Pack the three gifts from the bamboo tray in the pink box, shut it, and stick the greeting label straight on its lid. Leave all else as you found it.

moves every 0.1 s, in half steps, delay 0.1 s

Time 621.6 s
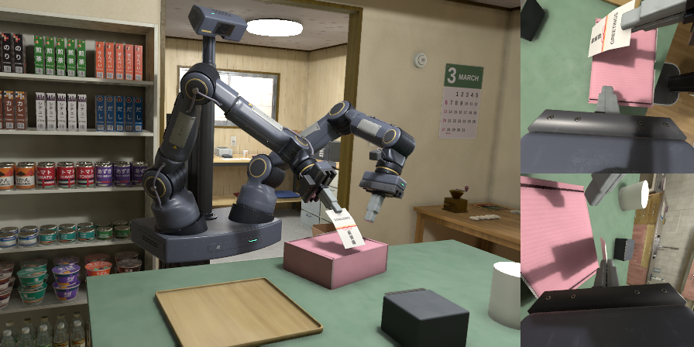C509 R552566524547562437537421451000e459487550 L575573535464588470436500577000e571507625

R499504557
R499502527502498501500
hold
hold
hold
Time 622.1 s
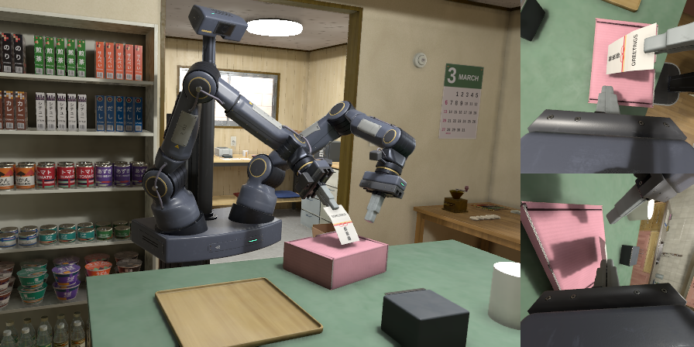C509 R552566534549564440540423450000e460486553 L575573535464588470436500577000e571507625

R494512504 L484504490
R491526507 L471510479
R490538509 L460516471
R490540509 L455518467
R490538511 L451518464
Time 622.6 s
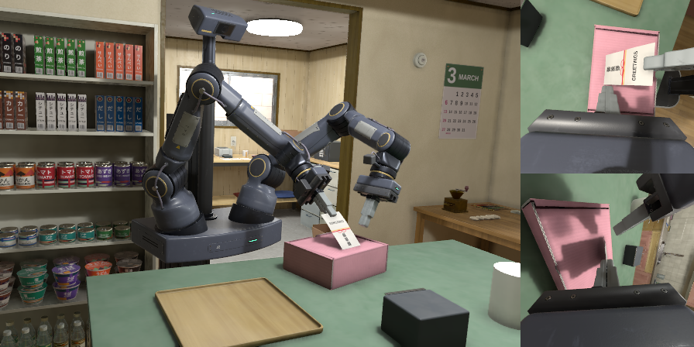C509 R551573535549564440540423450000e463487553 L569577529464588470436500577000e570508621

R490536511 L451518464
R492532510 L461520471
R493532508 L471522479
R493530508 L485522488
R492524506 L494520498
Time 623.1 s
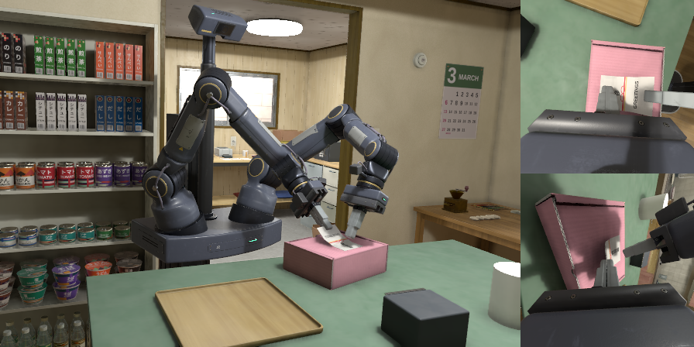C509 R549582537549564440540423450000e468490554 L560582522464588470436500577000e569510614

R494514504 L497518501
L497516501
L497514501
L497512501
hold
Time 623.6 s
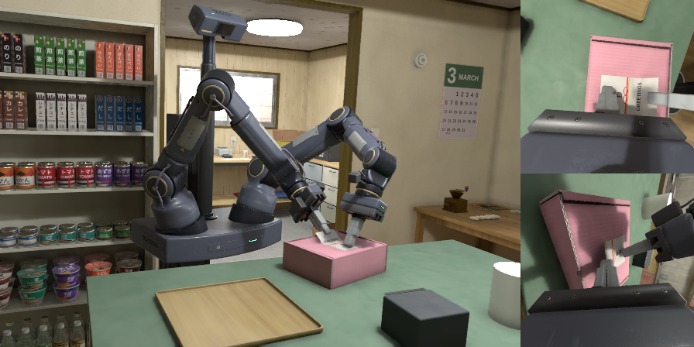C509 R549585538549564440540423450000e469491553 L560587522464588470436500577000e570511614

hold
R497496501500500500510
R495494502
R487486512
R478480526
R465486545
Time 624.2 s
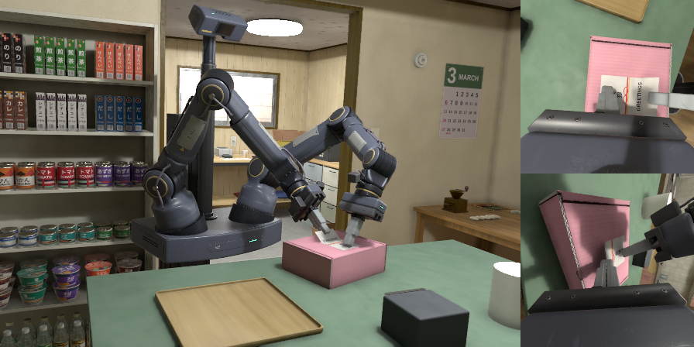C509 R548584538548564440540423450002e469490554 L559586522463588470437500577000e570511614

R456498557e489490513
R456510552 L503508499
R464522542
R480534525
R496542505
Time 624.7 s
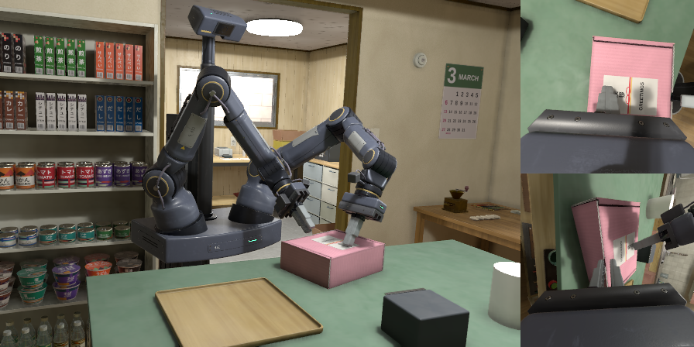C509 R538587551549564440540423451010e469489558 L559586522464588470437500577000e570512614

R502544494
R502538494 L499506502
R499532497 L494506511
L484506520
L477506530
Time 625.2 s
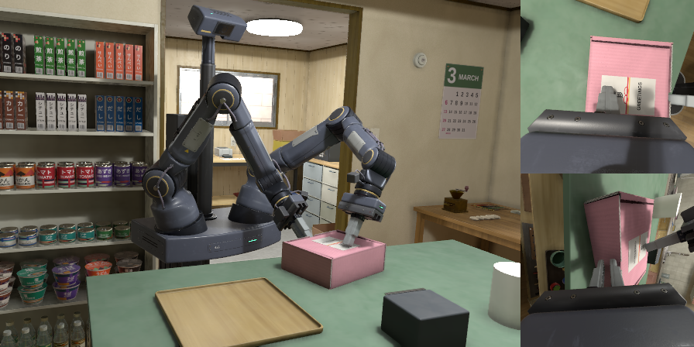C509 R539595550549563440540423451010e475493557 L559587522464588469436501577000e570511614

R498500499 L470506536
L468506537504502501500
L469506533
L469506533
L469506533
